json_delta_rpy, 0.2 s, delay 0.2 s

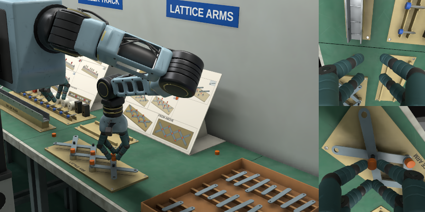R 270 -118 69, 5 5 -100, -70 71 0, 11, tips 19 -13 131, 19 14 131, -19 6 130, -19 -6 130. L 328 335 131, 2 -14 -99, 100 9 0, 23, tips 19 20 131, 19 -20 131, -19 -20 132, -19 20 131. Base. Camera -491 -1167 662, 63 70 -32, 74 -67 1

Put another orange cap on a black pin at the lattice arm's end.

{"right": {"grip": 0.00}}
